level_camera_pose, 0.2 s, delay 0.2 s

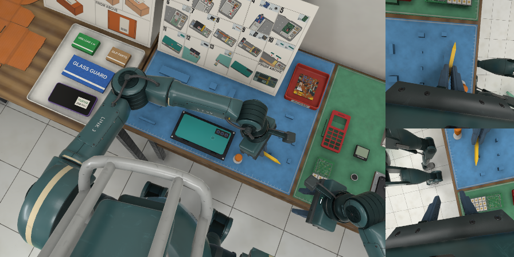R 275 852 57, -31 94 14, 40 0 91, 46. L 191 900 205, 28 94 -19, -56 0 -83, 7. Base. Camera 949, -1 96 29, 100 1 0
R569713264469594514540500591046 L548725301528594481444500417007 B500500500

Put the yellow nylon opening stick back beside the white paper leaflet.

L532725321529594483450500414000
